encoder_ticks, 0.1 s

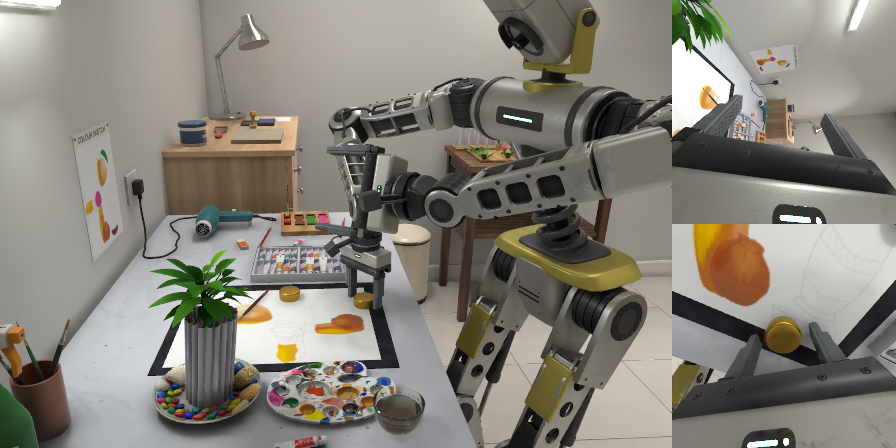R joints 71 49 -111 117 -119 66 -122, 324 -185 19, 0 0 -100, 32 -95 0, 68. L joints 104 48 -120 115 -78 -17 -123, 492 16 342, 48 -87 -9, -28 -25 93, 110. Torso joints 424. Base. Camera 812 762 572, -38 -86 -34, -91 40 0
2860,2603,786,3378,695,2797,660,68,3231,2589,679,3354,1166,1855,649,110,424,0,0,2048

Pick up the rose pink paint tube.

2860,2603,787,3378,695,2797,660,28,3231,2589,679,3354,1166,1855,650,110,424,0,0,2048
